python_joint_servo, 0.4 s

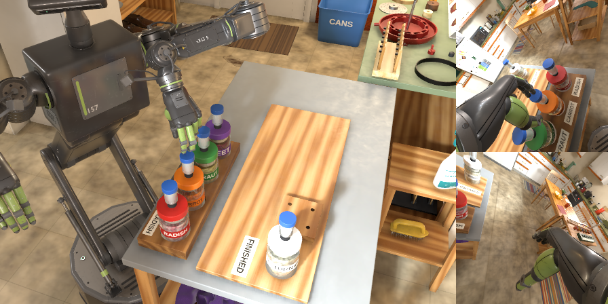R joints 54 83 -12 128 87 -98 39, 359 -352 281, 0 0 -100, 100 0 0, 96, tips 15 -12 123, 21 106 124, 4 106 125, -13 107 122, -28 104 102. L joints 115 35 -89 131 78 -86 88, 374 59 232, 0 1 -100, -98 18 0, 49, tips 15 -15 125, 24 -79 126, 6 -79 125, -10 -40 66, -22 -39 60. Torso joints 376. Base. Camera 1112 -414 991, -56 48 -68, 65 76 0
right.servo_j([0.936, 1.447, -0.215, 2.226, 1.524, -1.704, 0.683])
right.gripper.move(0.096)
right.move_thumb(0.015, -0.012, 0.123)
right.move_index(0.021, 0.106, 0.124)
right.move_middle(0.004, 0.106, 0.125)
right.move_ring(-0.013, 0.107, 0.122)
right.move_little(-0.028, 0.104, 0.102)
left.servo_j([2.015, 0.615, -1.561, 2.294, 1.369, -1.495, 1.528])
left.gripper.move(0.049)
left.move_thumb(0.015, -0.015, 0.125)
left.move_index(0.024, -0.079, 0.126)
left.move_middle(0.006, -0.079, 0.125)
left.move_ring(-0.010, -0.040, 0.066)
left.move_little(-0.022, -0.039, 0.060)
torso.move(0.376)
base.move(0.000, 0.000, 0.000)

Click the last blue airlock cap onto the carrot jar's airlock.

right.servo_j([0.937, 1.444, -0.217, 2.225, 1.522, -1.706, 0.683])
left.servo_j([1.979, 0.615, -1.588, 2.322, 1.316, -1.487, 1.560])
left.move_index(0.024, -0.079, 0.125)
left.move_middle(0.006, -0.080, 0.125)
left.move_little(-0.021, -0.039, 0.059)
